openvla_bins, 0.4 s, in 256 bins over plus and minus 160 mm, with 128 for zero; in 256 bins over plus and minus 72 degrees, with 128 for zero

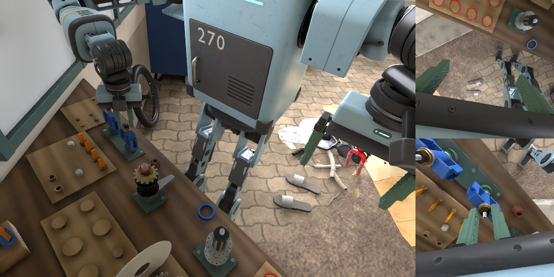R -247 -46 719, -9 72 69, 98 -8 20, 21. L 209 59 366, -8 72 69, -78 -48 40, 110. Base. Camera 1427, 8 -72 -69

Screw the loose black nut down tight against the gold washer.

128 127 128 128 128 128 1 128 128 128 128 128 128 255 128 128 128
